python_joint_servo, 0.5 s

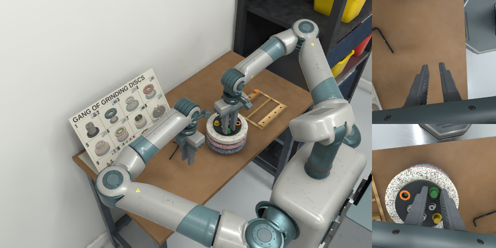R joints 114 44 -108 128 -77 79 99, 472 -196 130, 0 0 -100, 33 95 0, 26. L joints 96 23 -83 115 98 -96 -1, 493 39 147, 0 0 -100, -100 7 0, 22. Torso joints 659. Base. Camera -75 694 1275, 45 -51 -73, -77 -64 -2
right.servo_j([1.987, 0.771, -1.890, 2.226, -1.350, 1.378, 1.720])
right.gripper.move(0.026)
left.servo_j([1.669, 0.399, -1.452, 2.013, 1.717, -1.672, -0.018])
left.gripper.move(0.022)
torso.move(0.659)
base.move(0.000, 0.000, 0.000)

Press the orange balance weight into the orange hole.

right.servo_j([2.011, 0.772, -1.869, 2.212, -1.312, 1.402, 1.705])
